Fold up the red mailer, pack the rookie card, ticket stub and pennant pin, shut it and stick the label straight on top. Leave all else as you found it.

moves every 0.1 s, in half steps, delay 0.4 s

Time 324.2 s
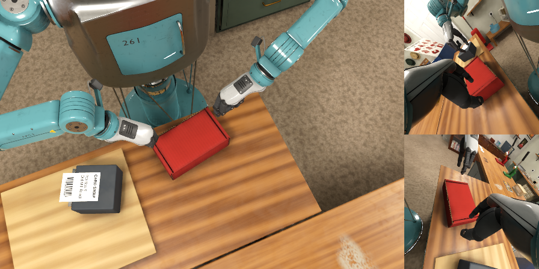C569 R460698321493599515596510473021t515521625i515572625m506544574e368661314 L518703346488599493583514553028t515483624i515423625m506457574e589656417

R473490486511536500500
R473492486511536500500
R473492486510536501500
R474492484510536501500
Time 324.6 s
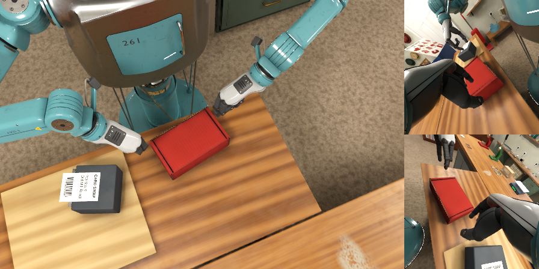C569 R455696319498597523585514449021t515521625i515572625m506544574e362658316 L518703346488599493583514553028t515483624i515423625m506457574e589657417

R474492484510536501500
R471494486510538501500
R471494486510538501500
R471494486510538501500
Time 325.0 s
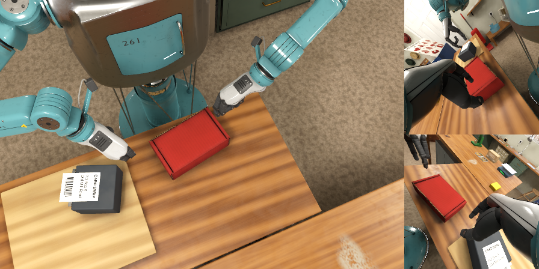C569 R450694316505595530569519430021t515521625i515572625m506544574e357656319 L518703346488599493583514553028t515483624i515423625m506457574e589656417

R471496486510536501500
R471496486510536501500
R471496486510538501500
R471498486508538501500
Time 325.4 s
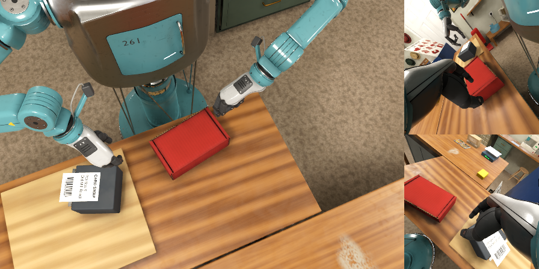C569 R444693313513593535547525415021t515521625i515572625m506544574e353654322 L518703346488599493583514553028t515483624i515423625m506457574e589657417

R471500486510538501500
R470498487510538501500
R470498487510538501500
R470500487511538500500
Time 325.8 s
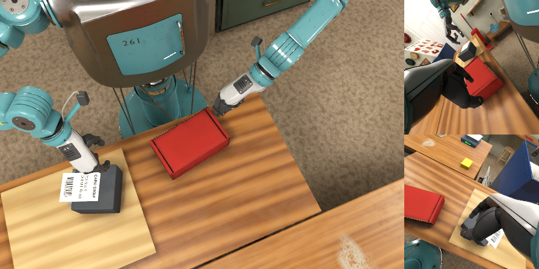C569 R438692309523590536519533407021t515521625i515572625m506544574e350652325 L518703346488599493583514553028t515483624i515423625m506457574e589657417

R471502486510538501500
R471502486510538501500
R473502486510538501500
R472502488510538501500
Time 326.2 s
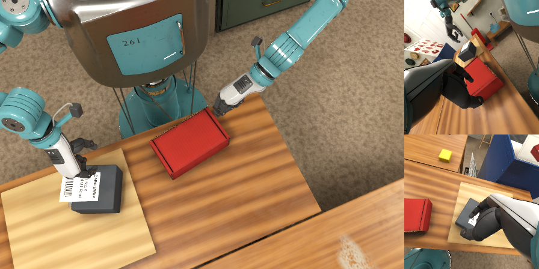C569 R433691307531588536496539408021t515521625i515572625m506544574e347650328 L518703346488599493583514553028t515483624i515423625m506457574e589657417

R472502488510538501500
R472502488510538501500
R472502488510538501500
R474504489510538501500
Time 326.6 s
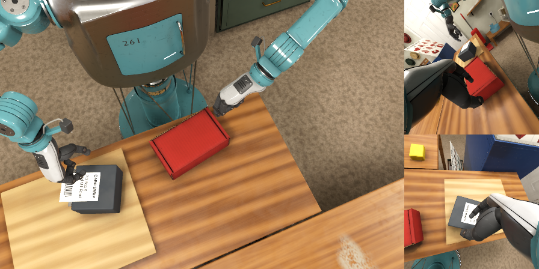C569 R427692304540586532471546416021t515521625i515572625m506544574e345649330 L518703346488599493583514553028t515483624i515423625m506457574e589657417

R476504489511538500500
R476504489510538501500
R476504489510538501500
R478504490508536501500
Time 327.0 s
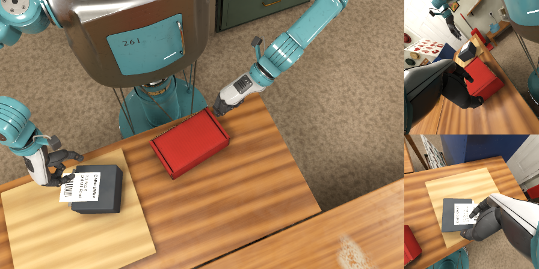C569 R422692301548584526449551431021t515521625i515572625m506544574e343648332 L518703346488599493583514553028t515483624i515423625m506457574e589657417

R477504492508536501500
R479502493510534501500
R480502491510534501500
R482504491508534501500
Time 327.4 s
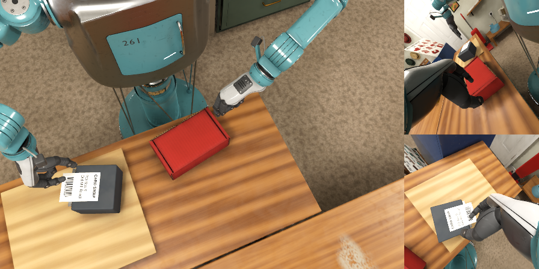C569 R417693298554582518432555451021t515521625i515572625m506544574e343648333 L518703346488599493583514553028t515483624i515423625m506457574e589657417

R483504494508532501500
R485502495508530501500
R486502493508528501500
R487502493508526501500
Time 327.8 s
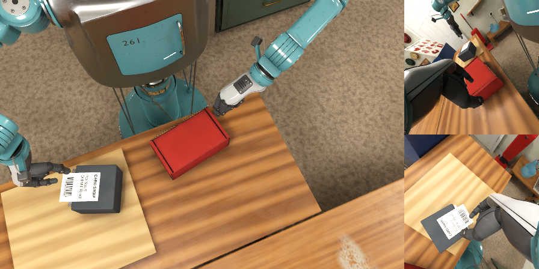C569 R413693296557582510422557474021t515521625i515572625m506544574e342648333 L518703346488599493583514553028t515483624i515423625m506457574e589657417

R492502497504516499500e500492500
hold
hold
hold
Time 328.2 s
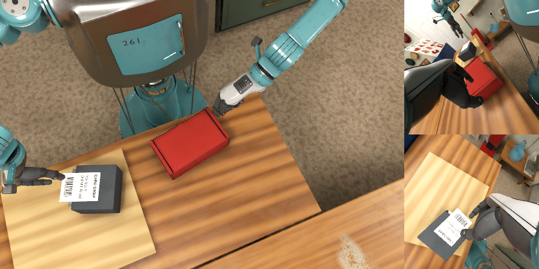C569 R409694294558582502418558495021t515521625i515572625m506544574e343648333 L518703346488599493583514553028t515483624i515423625m506457574e589657417

hold
R498522499501500485500
R498542499499500472500
R496552499500500464500 L500500500
R497550497499498466500
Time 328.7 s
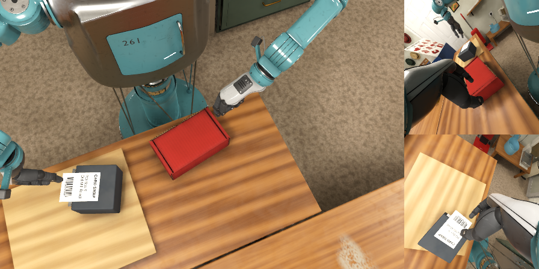C569 R409694294558582500418558499021t515521625i515572625m506544574e342647333 L518703346488599493583514553028t515483624i515423625m506457574e589656417

R497550497499500478500
R496546499
R500538500
R502528501
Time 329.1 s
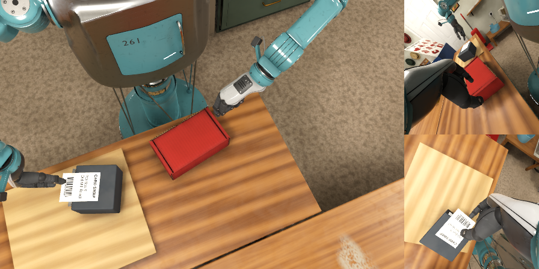C569 R409702294572569501431572500021t515521625i515572625m506544574e337644341 L518703346488599493583514553028t515483624i515423625m506457574e589656417

R502516501
hold
hold
hold
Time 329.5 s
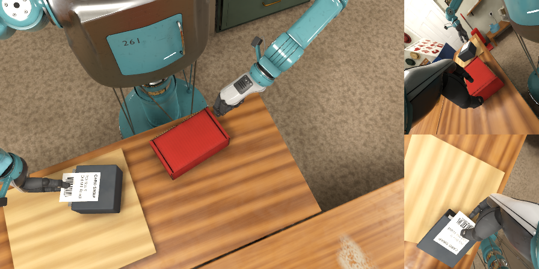C569 R409711293577564501436577500021t515521625i515572625m506544574e337645341 L519703346488599493583514553028t515483624i515423625m506457574e589656417

R502500501t500506500i500495500
hold
R504498499i500495500
R504498499t500505500i500495500
R506500500t500505500i500495500
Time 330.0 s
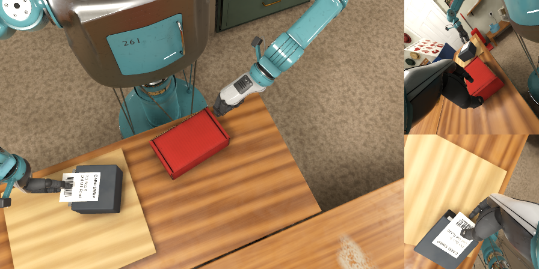C569 R409712293576564501436576500020t515522625i515572625m506544574e337646341 L519703346488599493583514553028t515483624i515423625m506457574e589656417

Ri500495500
R504500499t499504500i500495500
Rt499505500i500495500
R500500500t500505500i501494500
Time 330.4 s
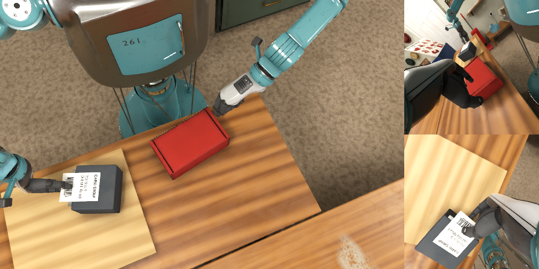C569 R410712293576564501436576499010t516529625i515565626m506544574e337646341 L519703346488599493583514553028t515483624i515423625m506457574e589656417

Rt500505500i501494500
Rt500505500i501494500
Rt500501500i500494500
Rt500503499i500497499
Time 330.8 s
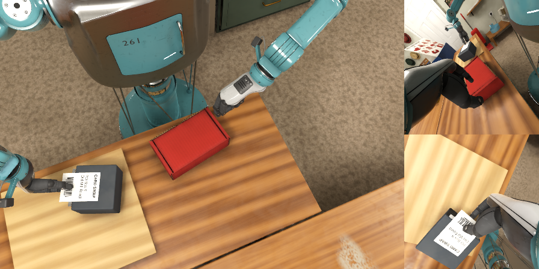C569 R411712293576564501436576499002t515535625i516559626m506544574e338646340 L519703346488599493583514553028t515483624i515423625m506457574e589656417

Rt501508497i501494497m500500498
Rt501510497m500500497
Rt501510497i501496499m500500497
Rt500508498m500500497
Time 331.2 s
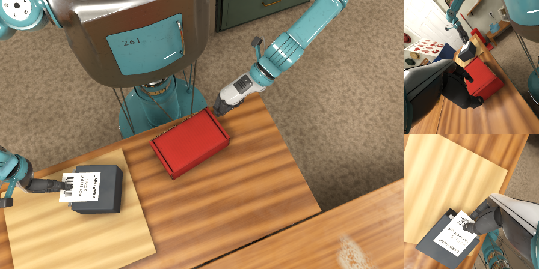C569 R410712293576564501436577500000t515535625i516554626m506544574e337646341 L518703346488599493583514553028t515483624i515423625m506457574e589656417

Rm500500497
Rm500500497
Rm500500497
hold
